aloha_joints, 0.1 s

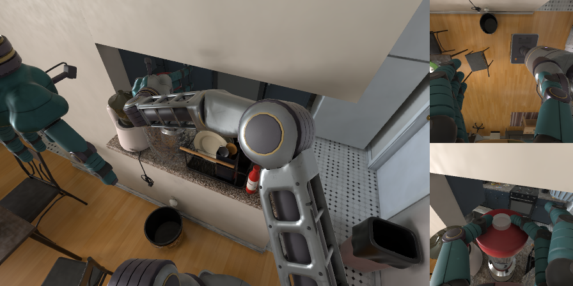R joints -45 61 25 80 56 -55 20, 711 595 454, 88 41 -24, 42 -91 0, 43, tips 0 -37 231, 37 124 232, 0 35 234, -37 124 232. L joints 17 -36 -5 110 -22 98 64, 179 484 551, 0 0 -100, 0 -100 0, 202, tips 0 120 232, 37 -117 234, 0 -117 234, -37 -117 234. Torso joints 395. Camera 45 38 950, 61 27 -75, 41 -91 0
[0.296, -0.626, -0.092, 1.917, -0.383, 1.704, 1.117, 1.00, 0.000, 0.120, 0.232, 0.037, -0.117, 0.234, 0.000, -0.117, 0.234, -0.037, -0.117, 0.234, -0.792, 1.060, 0.429, 1.399, 0.974, -0.960, 0.357, 0.22, 0.000, -0.037, 0.231, 0.037, 0.124, 0.232, 0.000, 0.035, 0.234, -0.037, 0.124, 0.232, 0.395]

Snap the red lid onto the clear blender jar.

[0.296, -0.626, -0.092, 1.917, -0.383, 1.704, 1.117, 1.00, 0.000, 0.120, 0.232, 0.037, -0.117, 0.234, 0.000, -0.117, 0.234, -0.037, -0.117, 0.234, -0.792, 1.065, 0.427, 1.403, 0.967, -0.963, 0.366, 0.14, 0.000, -0.020, 0.226, 0.037, 0.124, 0.232, 0.000, 0.008, 0.224, -0.037, 0.124, 0.232, 0.395]
